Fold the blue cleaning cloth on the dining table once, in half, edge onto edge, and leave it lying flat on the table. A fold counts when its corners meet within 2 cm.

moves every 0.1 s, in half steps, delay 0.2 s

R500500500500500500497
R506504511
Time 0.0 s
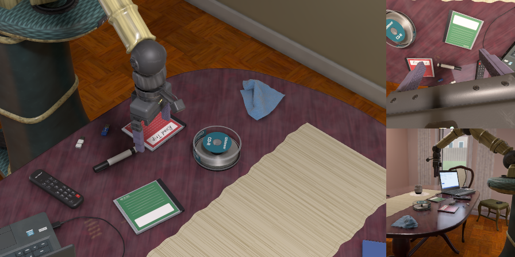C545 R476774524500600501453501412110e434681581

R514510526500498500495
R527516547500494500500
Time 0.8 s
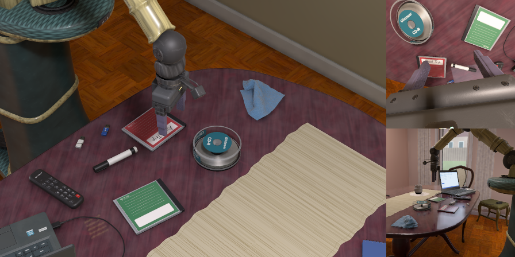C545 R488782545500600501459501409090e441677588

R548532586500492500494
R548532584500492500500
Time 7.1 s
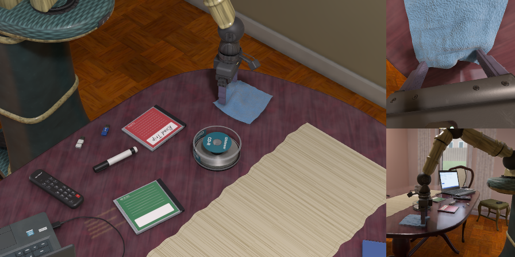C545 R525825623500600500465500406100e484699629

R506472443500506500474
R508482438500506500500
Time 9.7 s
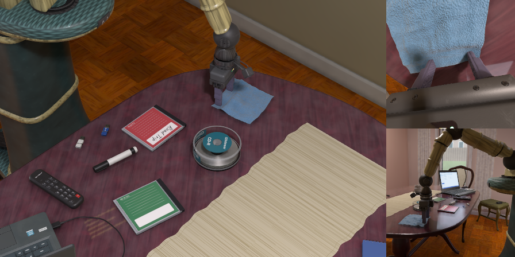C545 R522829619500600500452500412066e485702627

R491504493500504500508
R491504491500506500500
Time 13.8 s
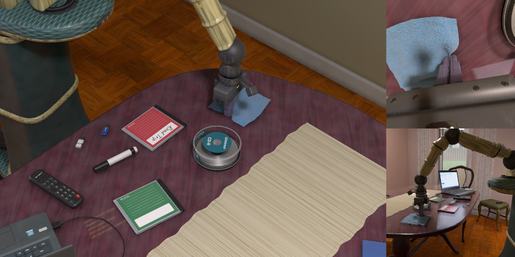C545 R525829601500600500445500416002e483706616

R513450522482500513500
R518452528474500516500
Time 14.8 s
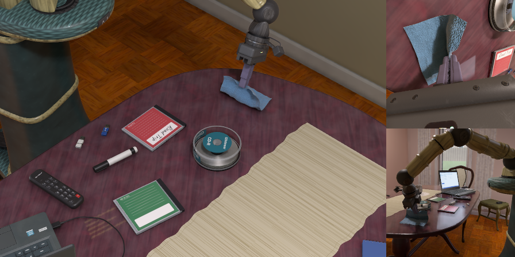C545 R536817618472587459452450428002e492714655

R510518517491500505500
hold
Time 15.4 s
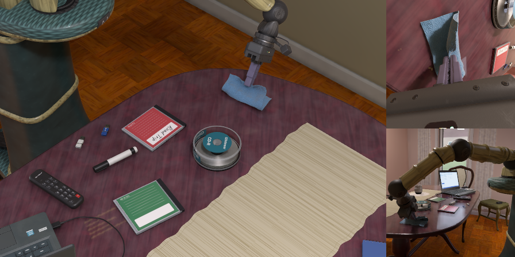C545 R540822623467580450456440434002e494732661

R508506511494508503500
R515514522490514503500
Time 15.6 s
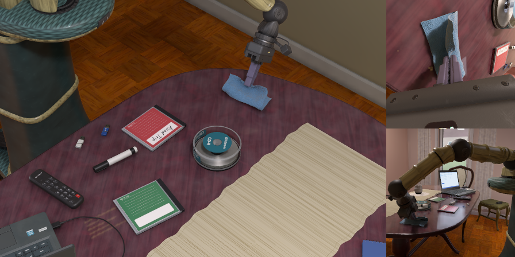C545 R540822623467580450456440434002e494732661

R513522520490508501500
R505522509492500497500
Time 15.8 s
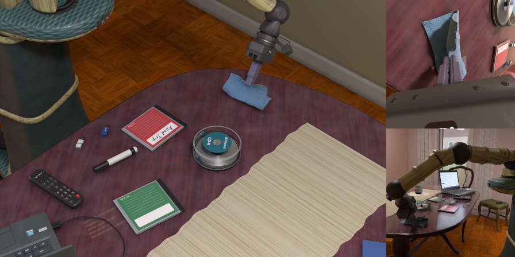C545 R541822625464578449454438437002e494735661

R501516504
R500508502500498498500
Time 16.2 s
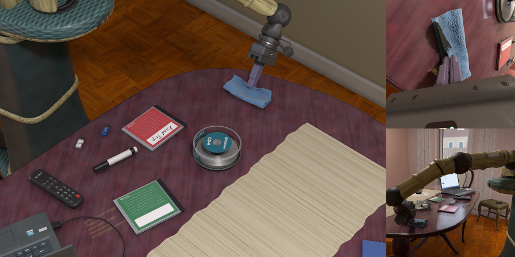C545 R543827627464576446452435441002e494746662

hold
hold
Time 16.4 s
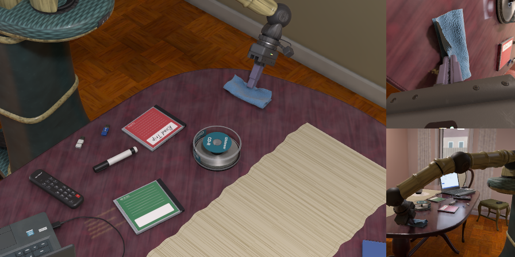C545 R543827627464576446452436440002e494745662

R498496498
R495482491503500495500
R494468483509500493500
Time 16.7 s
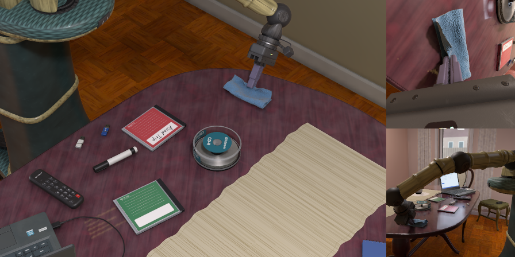C545 R543827627464576446452436440002e494745662

R489466477513500490500
R487474476513500490500
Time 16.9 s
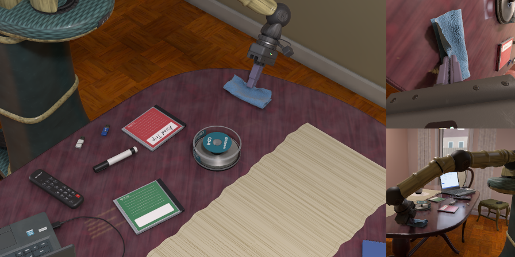C545 R542825626465577447452437440002e494741663

R490484487509500493500
R497494496
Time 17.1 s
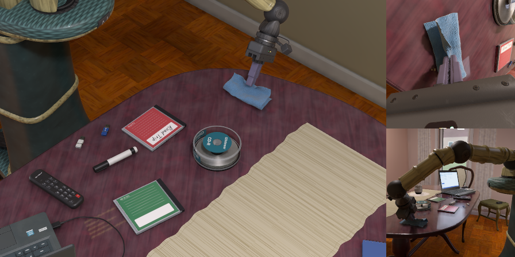C545 R541821624468581451449441437002e494731662

hold
hold
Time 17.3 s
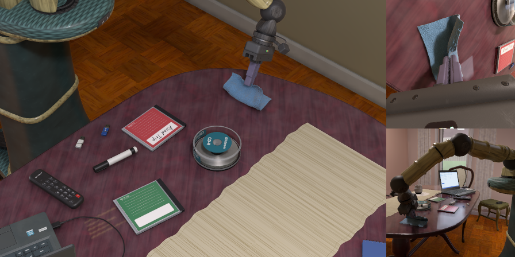C545 R540820622471584454448446434002e494725661

hold
hold
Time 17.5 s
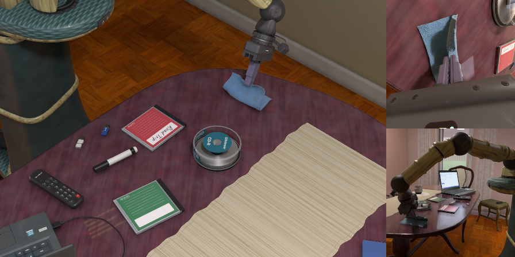C545 R540820622471584454448446434002e494725660

R507512509489500510500
R514526516480500515500
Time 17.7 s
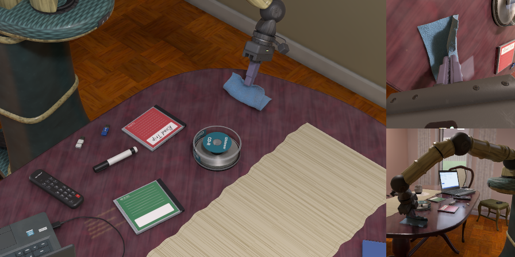C545 R540820622471584454448446434002e494725660

R513534518484500512500
R508530513
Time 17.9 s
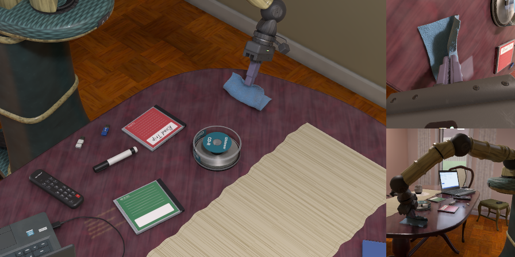C545 R541820623469582452449443436002e494729661

R501518504
hold
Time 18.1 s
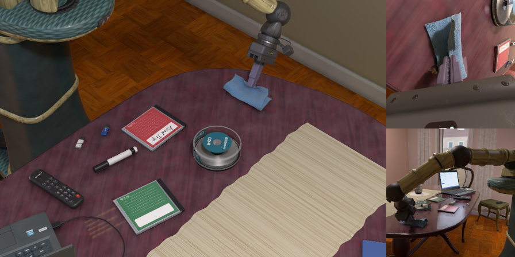C545 R542824625465577446452436440002e494741662

hold
hold
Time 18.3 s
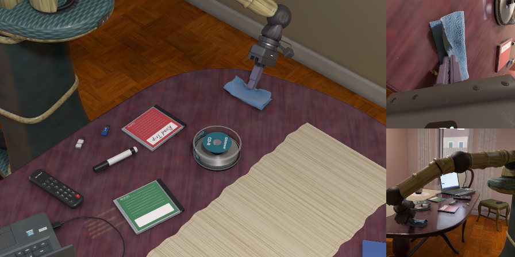C545 R543826625464576446452435440002e494745661

hold
hold
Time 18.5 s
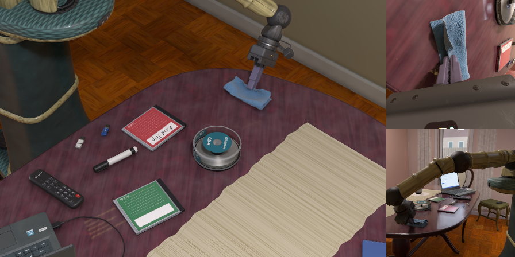C545 R543826625464576446452436440002e494745661

R503496504
R507494507500500500510
R509492509500500500509
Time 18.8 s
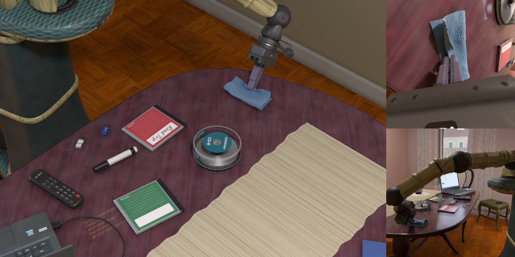C545 R543826625464576446452436440002e494745661

R507490509500500500522
R505490507
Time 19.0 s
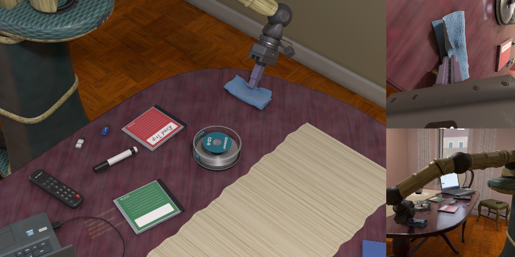C545 R544826626464576446452436440012e494746661

R505492505502500498520
R507484505511500492500
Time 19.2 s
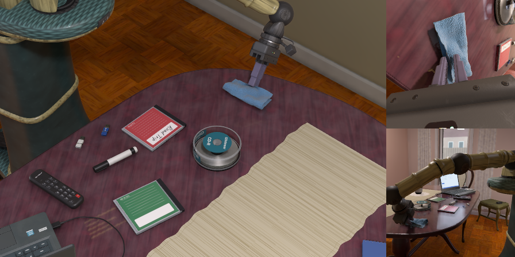C545 R544825627465576446452436440025e494747661

R507472507520500485500
R505464507525504478515
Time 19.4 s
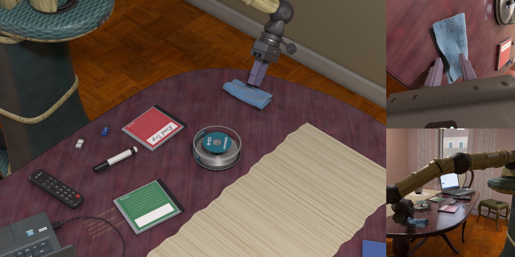C545 R545824628465578447452437439034e494746661

R503466504533512473500
R500468498534522471511
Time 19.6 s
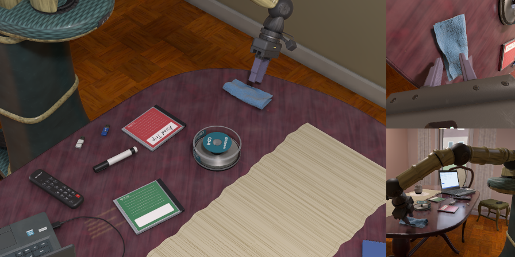C545 R546820629471584454447446434044e494736661

R495472495530536472500
R493476493525548474509
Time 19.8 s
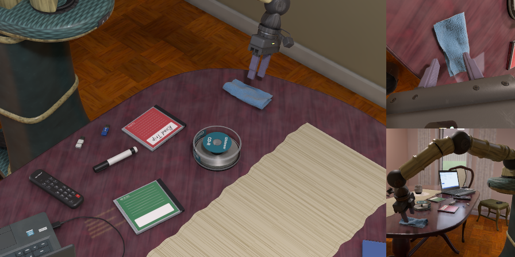C545 R546817629478592467438461432058e494724659

R493482491517554479500
R491488491514558482507
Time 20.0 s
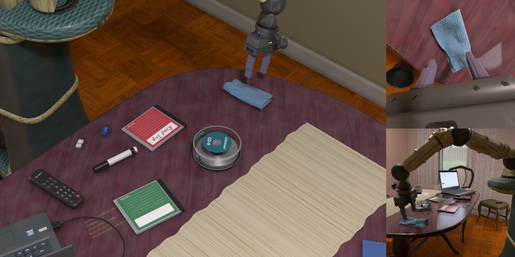C545 R545814628484597480425475439069e492714654

R488490489510558484500
R488490488506558487507
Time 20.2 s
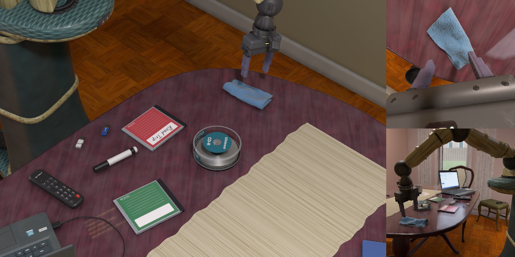C545 R545812627488599488412484455076e491709650

R488492488504560487500
R486494486503560490506
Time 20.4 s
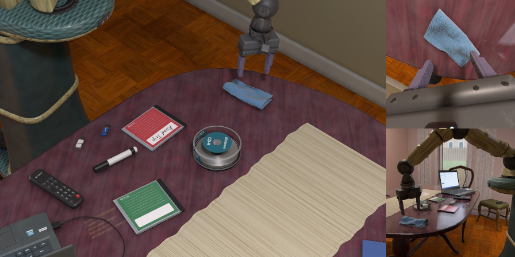C545 R543811626491599494403490476083e489705647

R484496484503560492500
R485496482501560494506
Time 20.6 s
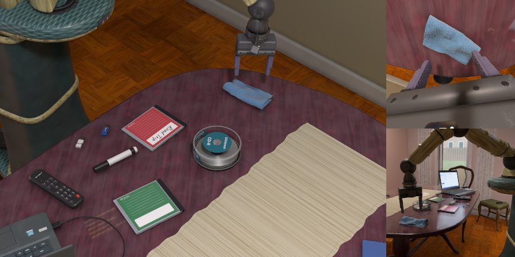C545 R542811625495600497400495499089e488702646

R485496482501560496500
R484498484501560496505
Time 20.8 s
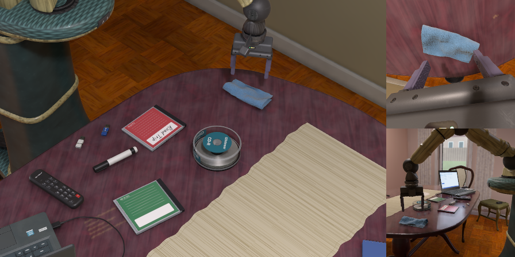C545 R540810623497600498402498521095e487700646

R481498482501558496500
R486498484500550498500
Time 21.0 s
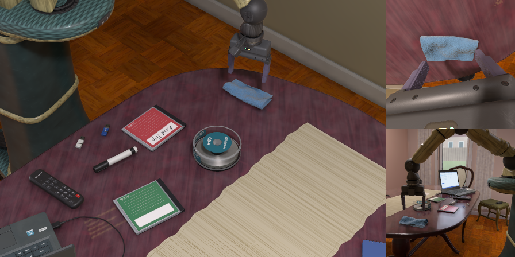C545 R539810621498600500410499544100e487699646

R493498491500528500500
hold
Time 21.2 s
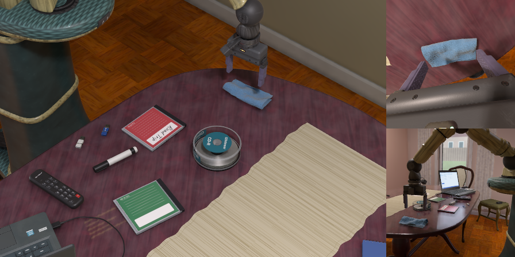C545 R537810619500600500421500562100e486698646

hold
R500520500500496500500
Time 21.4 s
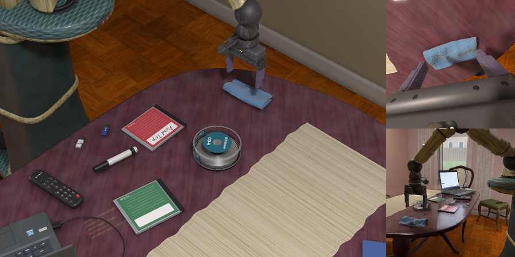C545 R536810618500600500427500568100e486698647

R500544500500494500500
R502564500500494500500
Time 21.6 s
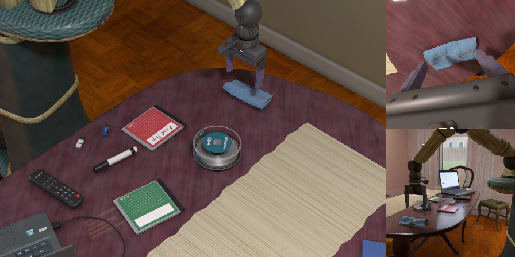C545 R536810618500600500426500568100e486698647

R502574500500494500500
R500564500
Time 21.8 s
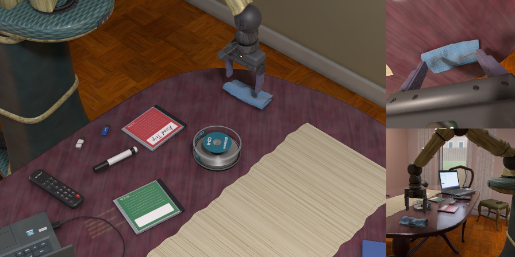C545 R536816618500600500425500566100e488701646

R500548502
R500524500
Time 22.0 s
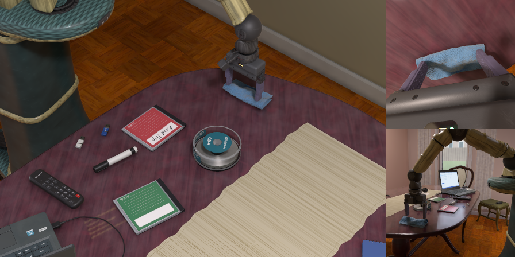C545 R536824618499600500424499565100e490707645

hold
R498500500
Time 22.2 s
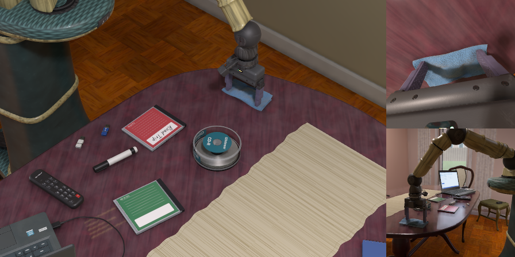C545 R537829619499600500424500565100e491711644

hold
R500500500
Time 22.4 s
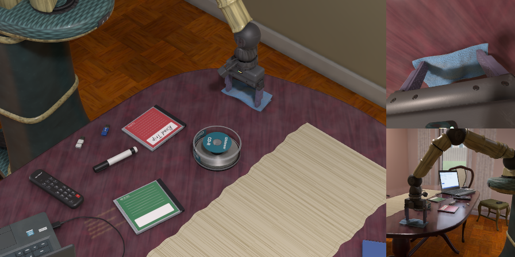C545 R537829618500600500424500565100e491712644

hold
R500488500
R500468500
R500444500
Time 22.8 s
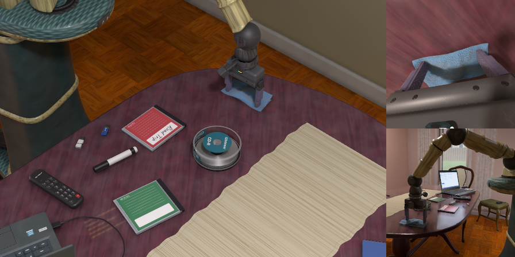C545 R537829618499600500424500565100e491712644

R502424502
R503416506
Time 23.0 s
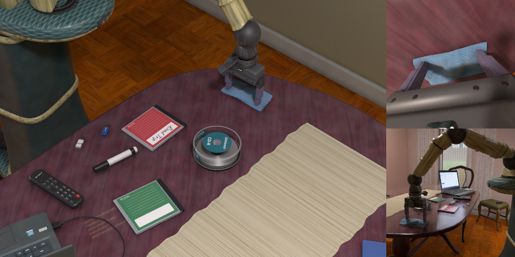C545 R537826618499600500424500564100e491709645

R505416509
R507424509
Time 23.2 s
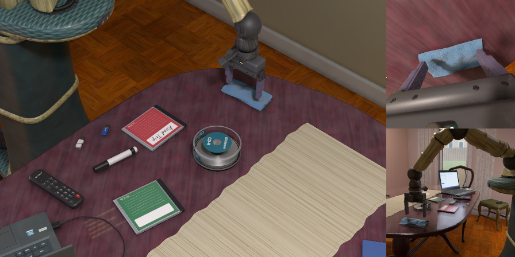C545 R537818618500600500424500564100e489703646

R507440509
R505462505
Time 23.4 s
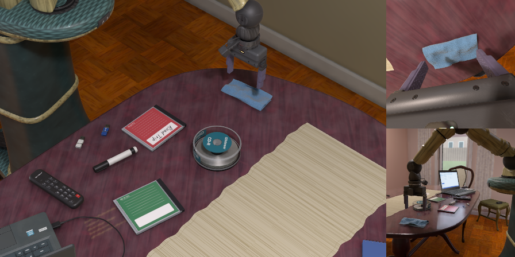C545 R537809619500600500424500565100e486697647

R503484504
hold
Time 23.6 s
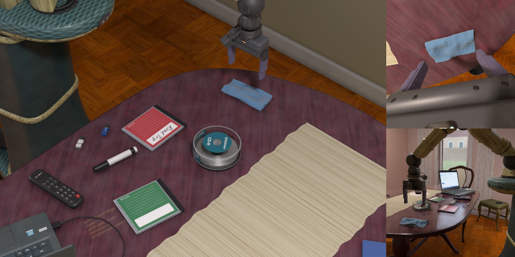C545 R538802620500600500424500564100e484693649

hold
hold
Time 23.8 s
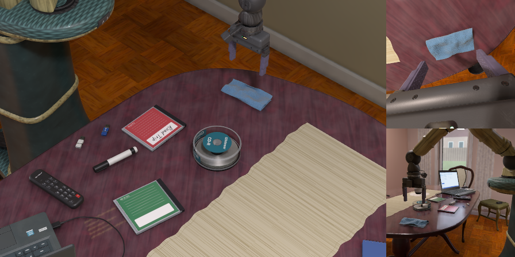C545 R538800621500600500424500565100e484692649

hold
hold
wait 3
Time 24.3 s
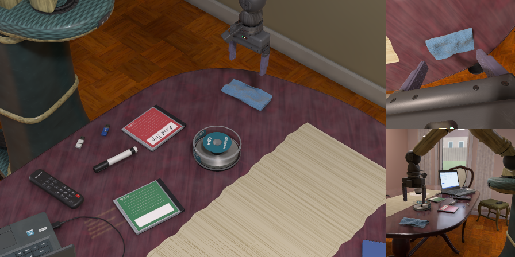C545 R539800621500600500424500564100e484692649

hold
hold
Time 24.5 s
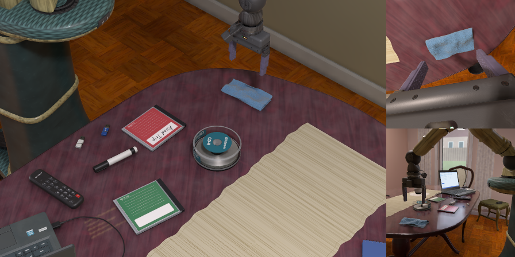C545 R539800621500600500424500564100e484692649

hold
hold
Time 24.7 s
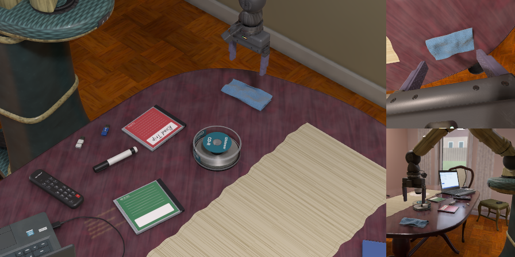C545 R539800621500600500424500564100e484692649

hold
hold
